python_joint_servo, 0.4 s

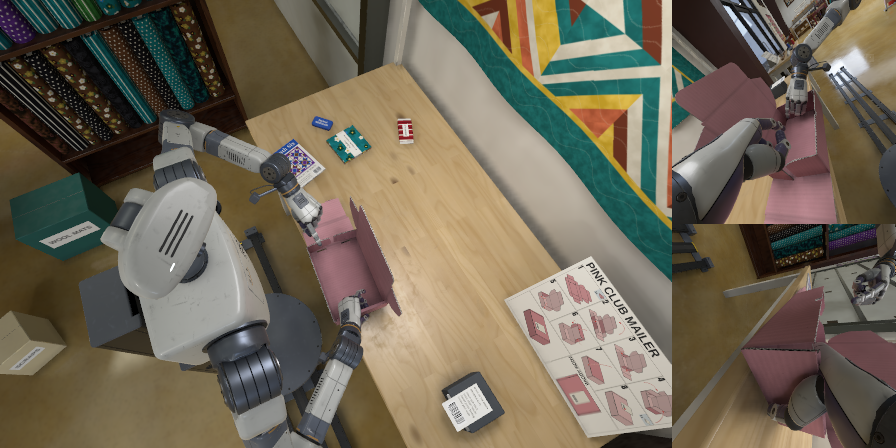R joints -17 39 -27 121 44 -34 -77, 367 -122 820, 64 6 -77, -3 100 5, 10, tips 15 15 124, 20 40 116, 5 40 113, -10 38 110, -27 81 109. L joints -4 65 -27 134 78 -41 -36, 319 145 937, 6 -25 -97, -29 92 -26, 0, tips 33 -78 94, 29 -110 122, 5 -41 64, -10 -38 58, -22 -37 55. Torso joints 782. Base. Camera 217 -314 2021, 15 37 -92, 90 -43 -2
right.servo_j([-0.299, 0.681, -0.477, 2.106, 0.768, -0.586, -1.346])
right.gripper.move(0.010)
right.move_thumb(0.015, 0.015, 0.124)
right.move_index(0.020, 0.040, 0.116)
right.move_middle(0.005, 0.040, 0.113)
right.move_ring(-0.010, 0.038, 0.110)
right.move_little(-0.027, 0.081, 0.109)
left.servo_j([-0.070, 1.131, -0.479, 2.336, 1.368, -0.720, -0.625])
left.gripper.move(0.000)
left.move_thumb(0.033, -0.078, 0.094)
left.move_index(0.029, -0.110, 0.122)
left.move_middle(0.005, -0.041, 0.064)
left.move_ring(-0.010, -0.038, 0.058)
left.move_little(-0.022, -0.037, 0.055)
torso.move(0.782)
base.move(0.000, 0.000, 0.000)

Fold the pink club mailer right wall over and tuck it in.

right.servo_j([-0.287, 0.696, -0.518, 2.038, 0.815, -0.484, -1.426])
right.gripper.move(0.015)
right.move_index(0.020, 0.045, 0.119)
right.move_middle(0.005, 0.045, 0.116)
right.move_ring(-0.011, 0.045, 0.113)
right.move_little(-0.028, 0.081, 0.109)
left.servo_j([-0.056, 1.119, -0.484, 2.332, 1.363, -0.735, -0.616])
torso.move(0.780)
